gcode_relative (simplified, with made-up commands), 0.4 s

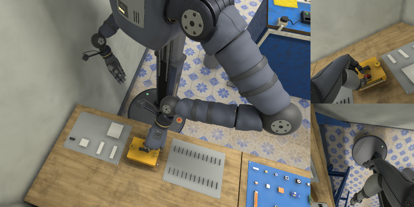R 174 -112 71, 9 92 -37, -8 -36 -93, 96, tips 15 -12 123, 21 106 124, 4 106 125, -13 107 122, -28 104 102. L 332 250 132, 11 -24 -96, -88 -47 2, 4, tips 15 -33 124, 15 -61 125, 7 -44 74, -10 -40 66, -22 -38 59. Base. Camera 424 392 847, -31 -30 -90, -68 73 -1

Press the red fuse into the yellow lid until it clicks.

T2 G91 G1 X3.6 Y0.3 Z-16.5 A2.5 B0.3 C-1.6 S4.0
